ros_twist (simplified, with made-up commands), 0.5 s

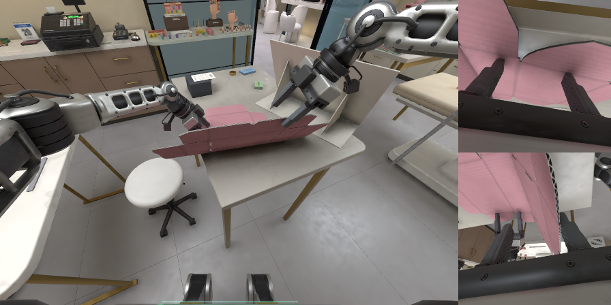R 473 -140 191, 8 50 -86, -96 -20 -20, 64. L 595 83 18, 13 -54 -83, 97 24 0, 85. Base. Head 0 49. Camera 116 0 433, 66 0 -75, 0 -100 0

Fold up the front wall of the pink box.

right_twist: {linear: {x: 0.149, y: 0.030, z: 0.021}, angular: {x: -0.21, y: 0.41, z: -0.02}}
right_gripper: {position: 0.064}
left_twist: {linear: {x: 0.000, y: 0.000, z: 0.000}, angular: {x: 0.00, y: 0.00, z: 0.00}}
left_gripper: {position: 0.085}
cmd_vel: {linear: {x: 0.000, y: 0.000}, angular: {z: 0.000}}
head: {pan: 0.00, tilt: 0.00}
